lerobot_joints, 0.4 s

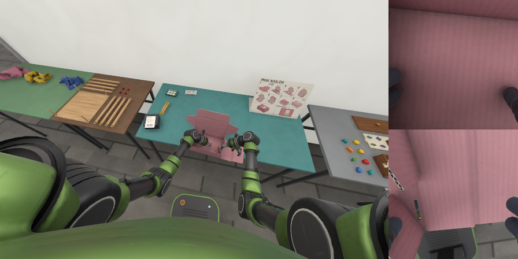R joints 6 4 86 39 -88 92, 497 -197 868, 1 -1 -100, -16 -99 1, 111, tips 0 -64 146, 12 64 147, -12 64 147. L joints -18 11 67 41 -61 78, 555 8 821, 31 -2 -95, -14 -99 -3, 109, tips 0 63 146, 12 -62 147, -12 -63 146. Torso joints 757. Base. Camera 97 9 1748, 53 7 -85, 14 -99 0
{"right_j1.pos": 6.2, "right_j2.pos": 4.1, "right_j3.pos": 86.1, "right_j4.pos": 39.4, "right_j5.pos": -87.9, "right_j6.pos": 92.2, "right_grip.pos": 88, "right_thumb_x.pos": 0.0, "right_thumb_y.pos": -64.3, "right_thumb_z.pos": 146.0, "right_index_x.pos": 11.5, "right_index_y.pos": 63.6, "right_index_z.pos": 146.8, "right_middle_x.pos": -11.5, "right_middle_y.pos": 63.5, "right_middle_z.pos": 146.8, "left_j1.pos": -18.3, "left_j2.pos": 11.3, "left_j3.pos": 67.3, "left_j4.pos": 40.8, "left_j5.pos": -61.1, "left_j6.pos": 78.5, "left_grip.pos": 86, "left_thumb_x.pos": 0.0, "left_thumb_y.pos": 63.2, "left_thumb_z.pos": 146.2, "left_index_x.pos": 11.5, "left_index_y.pos": -62.0, "left_index_z.pos": 146.8, "left_middle_x.pos": -11.5, "left_middle_y.pos": -63.3, "left_middle_z.pos": 146.3, "t1.pos": 756.7, "forward.pos": 0.0, "left.pos": 0.0, "turn_left.pos": 0.0}

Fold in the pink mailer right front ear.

{"right_j1.pos": 0.4, "right_j2.pos": 1.5, "right_j3.pos": 89.1, "right_j4.pos": 39.4, "right_j5.pos": -85.1, "right_j6.pos": 97.2, "right_grip.pos": 89, "right_thumb_x.pos": 0.0, "right_thumb_y.pos": -66.0, "right_thumb_z.pos": 145.3, "right_index_x.pos": 11.5, "right_index_y.pos": 63.5, "right_index_z.pos": 146.8, "right_middle_x.pos": -11.5, "right_middle_y.pos": 63.0, "right_middle_z.pos": 146.8, "left_j1.pos": -18.4, "left_j2.pos": 11.9, "left_j3.pos": 64.7, "left_j4.pos": 41.3, "left_j5.pos": -59.5, "left_j6.pos": 77.2, "left_grip.pos": 73, "left_thumb_x.pos": 0.0, "left_thumb_y.pos": 55.1, "left_thumb_z.pos": 147.0, "left_index_x.pos": 11.5, "left_index_y.pos": -54.9, "left_index_z.pos": 147.8, "left_middle_x.pos": -11.5, "left_middle_y.pos": -55.0, "left_middle_z.pos": 148.2, "t1.pos": 755.8, "forward.pos": 0.1, "left.pos": 0.1, "turn_left.pos": 0.0}
